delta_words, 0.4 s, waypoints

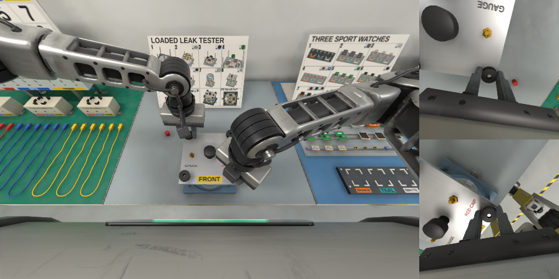R 70 385 121, 0 100 0, 72 0 -69, 29. L -70 385 260, 0 100 0, -100 0 7, 29. Base. Head 0 58. Camera 527, 0 85 53, 100 0 0

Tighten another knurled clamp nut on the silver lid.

R away 1 tipaway 0 close 11 L right 0 cw 25 close 11 B500500500 E500500
